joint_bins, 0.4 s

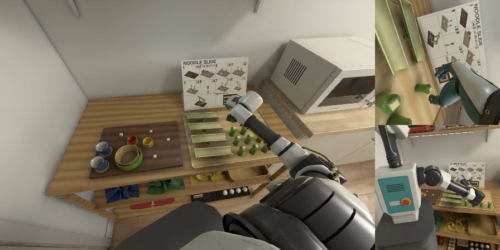R joints 0 54 99 24 -57 3, 465 -562 900, 5 -47 -88, 100 7 2, 51, tips 15 14 124, 24 80 125, 7 80 126, -10 40 66, -21 38 59. Torso joints 352. Base. Head -29 47. Camera 77 -44 1451, 57 -32 -75, -48 -88 1

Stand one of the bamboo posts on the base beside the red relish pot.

140 150 102 217 136 94 135 128 128 128 128 128 128 128 128 128 128 128 128 128 128 128 128 128 128 128 128 128
